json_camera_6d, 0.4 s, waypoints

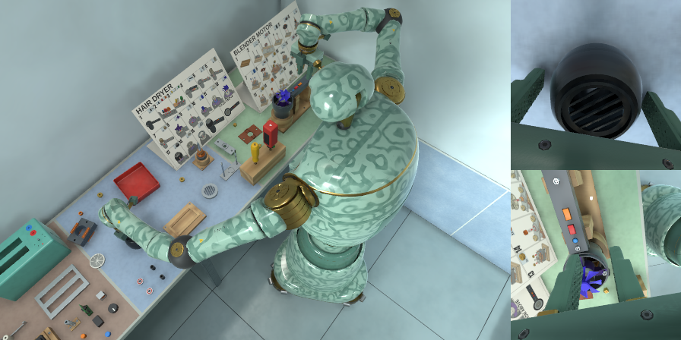R 187 -369 1345, 4 50 87, 75 56 -35, 30. L -432 240 1280, 4 51 86, 89 38 -26, 104. Base. Camera 2029, -4 -50 -86
{"right": {"position": [0.187, -0.369, 1.345], "rotation": [0.659, -0.663, 0.354, 0.751, 0.558, -0.354], "gripper": 0.030}, "left": {"position": [-0.432, 0.240, 1.280], "rotation": [0.458, -0.774, 0.438, 0.888, 0.377, -0.262], "gripper": 0.104}, "base": [0.000, 0.000, 0.000]}

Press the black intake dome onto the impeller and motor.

{"right": {"position": [0.187, -0.369, 1.345], "rotation": [0.653, -0.665, 0.362, 0.756, 0.550, -0.354], "gripper": 0.030}, "left": {"position": [-0.432, 0.240, 1.279], "rotation": [0.457, -0.777, 0.432, 0.888, 0.377, -0.263], "gripper": 0.085}, "base": [0.001, 0.000, 0.001]}
